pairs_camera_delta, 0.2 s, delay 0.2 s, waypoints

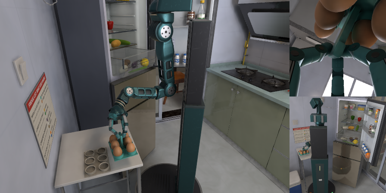R -114 195 922, 22 89 -39, 96 -13 26, 8, tips 0 -17 152, 8 5 149, -8 5 149. Base. Camera 1529, -2 -91 -42

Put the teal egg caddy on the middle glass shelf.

position x=-1 y=-34 z=-16 rotation rx=+0.2 ry=-0.2 rz=+0.0 grip=+18 thumb thumb_x=+0 thumb_y=+35 thumb_z=-24 index index_x=-25 index_y=-20 index_z=-24 middle middle_x=+25 middle_y=-21 middle_z=-24 | base forward=+0 left=+0 turn_left=-0.1
